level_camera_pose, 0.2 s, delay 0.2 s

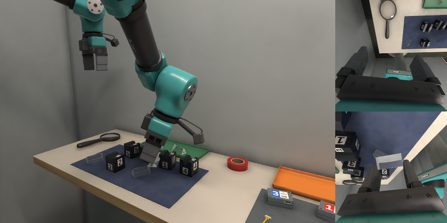R -45 235 547, -37 93 5, -14 -1 -99, 50. L -268 19 831, 0 100 0, 68 0 -73, 94. Camera 316, 0 22 98, 100 0 0
R489559387463593505486499401050 L433505458500600500568500427094

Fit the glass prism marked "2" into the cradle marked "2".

R478555393490599502472499404044
